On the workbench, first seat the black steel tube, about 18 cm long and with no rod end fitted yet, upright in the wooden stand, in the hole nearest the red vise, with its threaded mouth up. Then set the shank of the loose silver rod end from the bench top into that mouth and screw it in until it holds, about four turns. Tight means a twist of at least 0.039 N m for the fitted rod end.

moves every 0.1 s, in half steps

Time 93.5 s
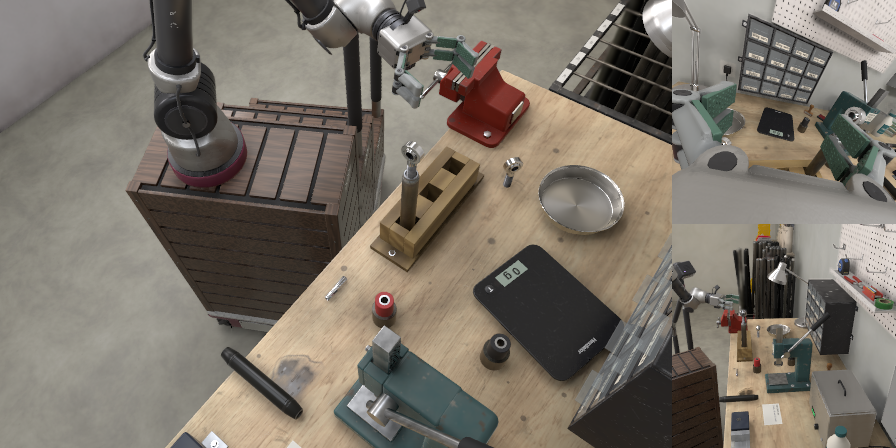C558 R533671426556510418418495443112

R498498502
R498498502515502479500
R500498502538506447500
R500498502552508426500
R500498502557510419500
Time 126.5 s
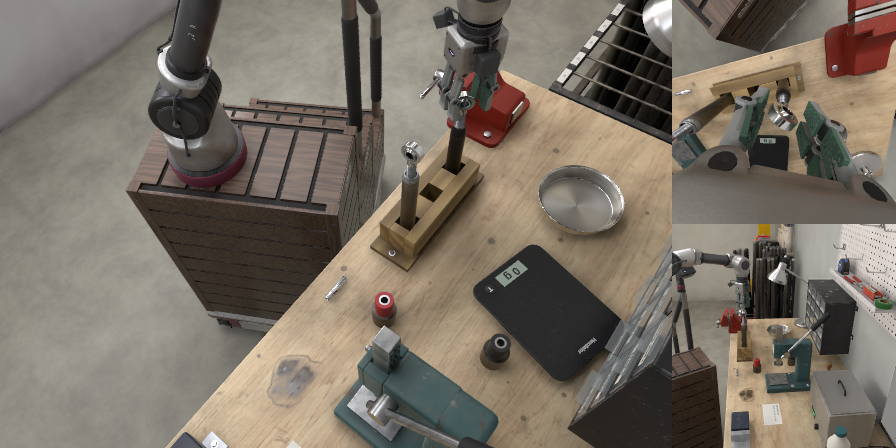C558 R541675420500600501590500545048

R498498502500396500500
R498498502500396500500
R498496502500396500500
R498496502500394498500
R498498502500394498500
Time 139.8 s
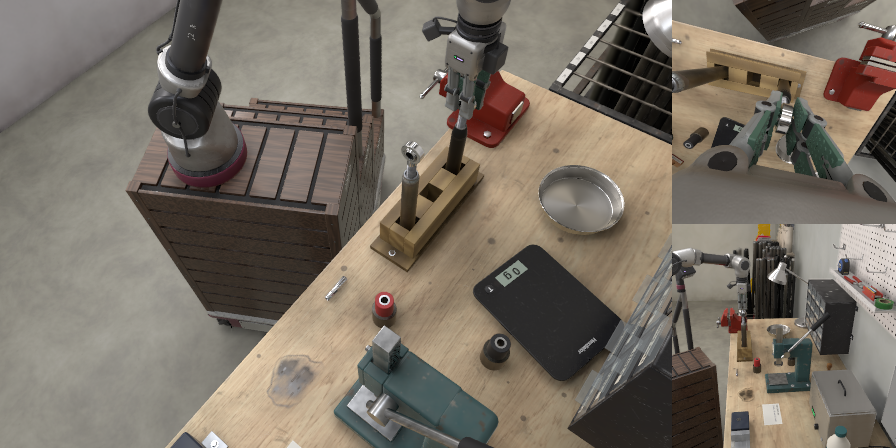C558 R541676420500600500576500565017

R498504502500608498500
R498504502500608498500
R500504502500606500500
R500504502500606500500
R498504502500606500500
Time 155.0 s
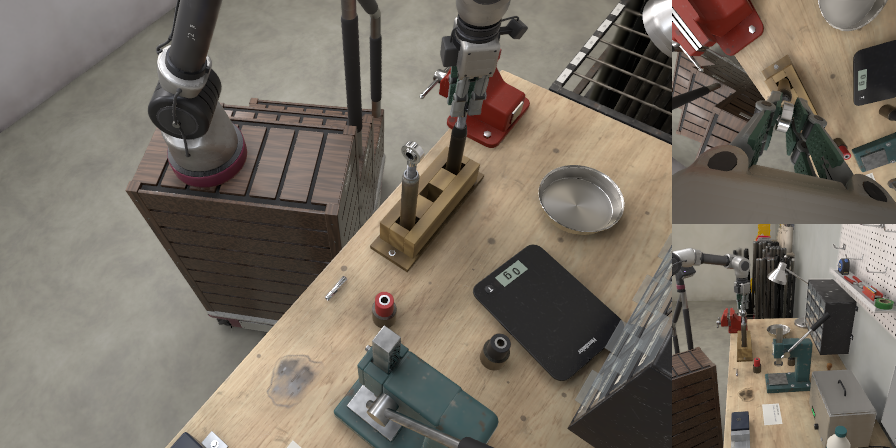C558 R541676420500600500505500400017

hold
hold
R498504502
R498500502498500500538
R498498502
hold
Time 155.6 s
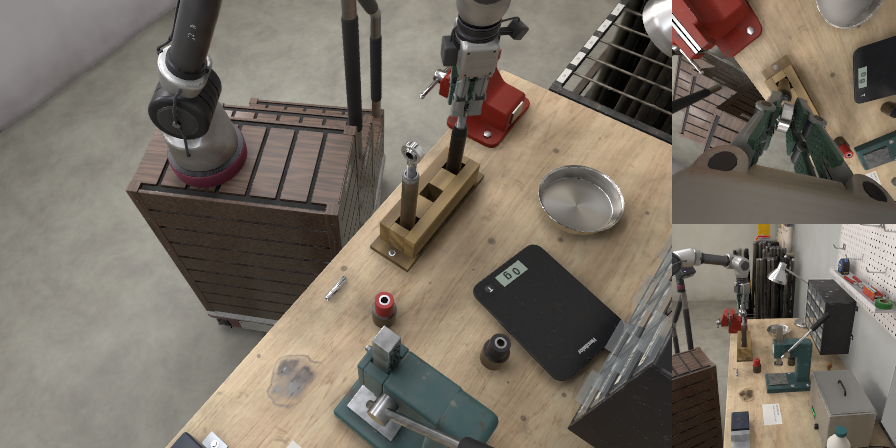C558 R541676420500600500504500400017

hold
hold
R499498504500500500500
hold
hold
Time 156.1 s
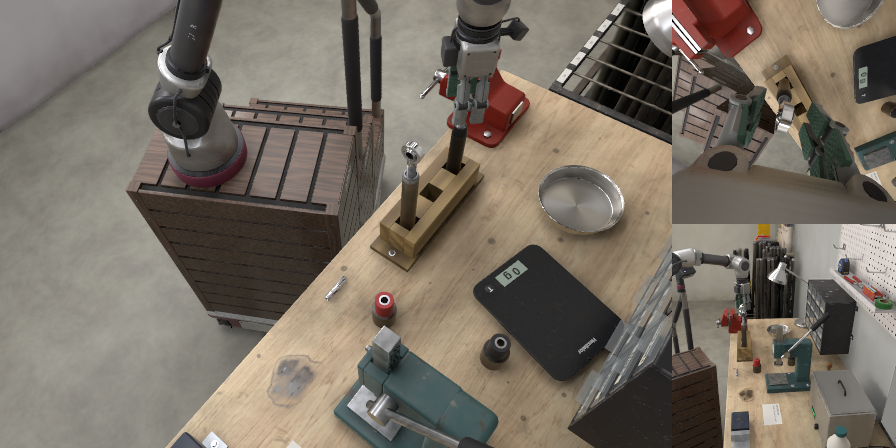C558 R541677420500600500504500400056

R498494502
R498486502
R498474502
R498452502
R496434503
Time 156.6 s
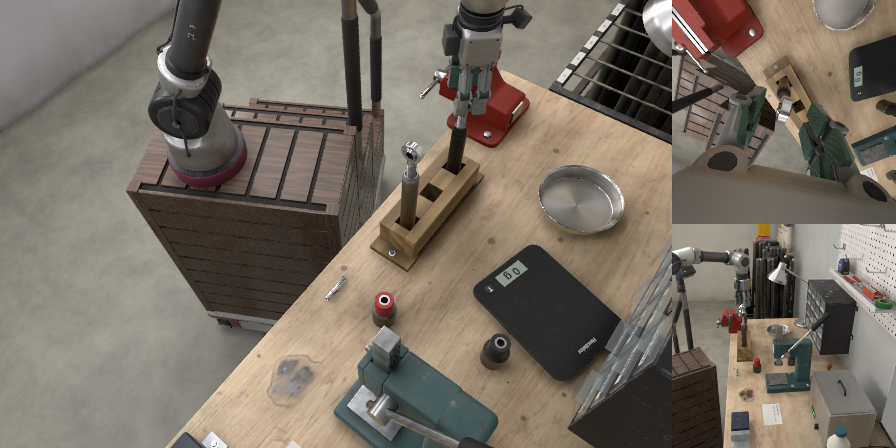C558 R541669420500600500504500400056

R496426503
R498430502
R499446504
R499466504
R498484502
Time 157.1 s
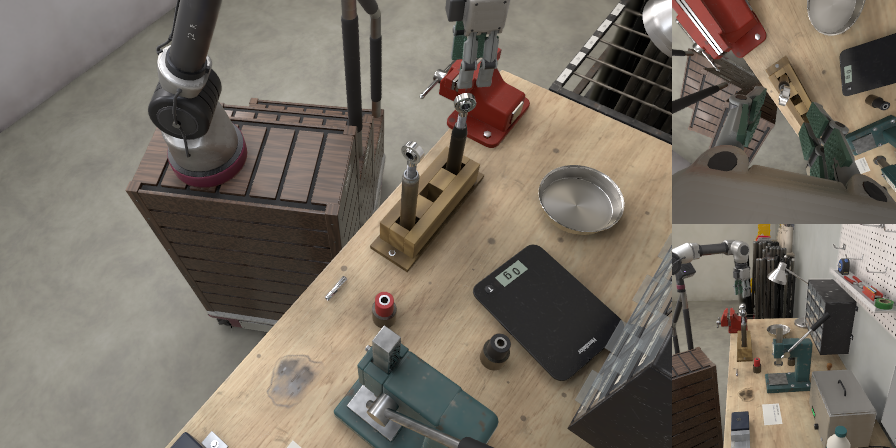C558 R541655420500600500504500400055

R498494502
hold
hold
hold
hold
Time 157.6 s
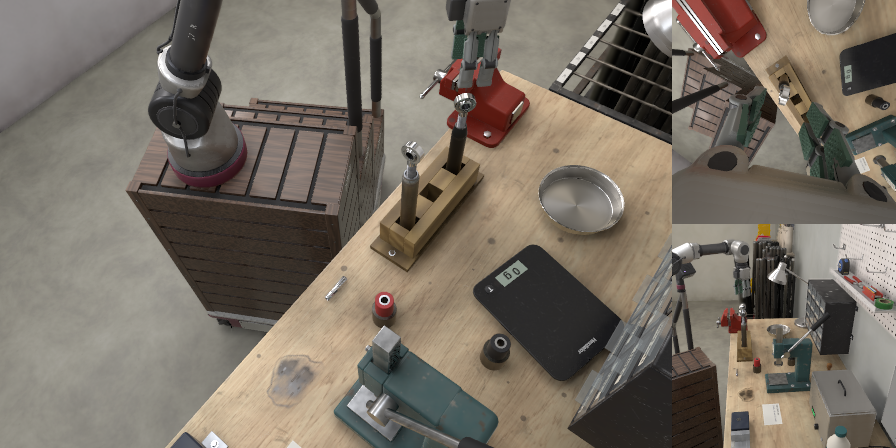C558 R541655420500600500504500400056

hold
hold
hold
hold
hold
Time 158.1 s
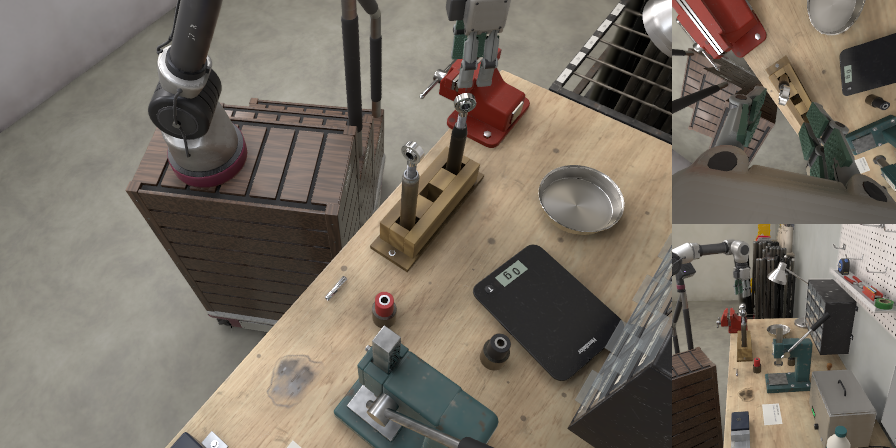C558 R541655420500600500504500400056

done
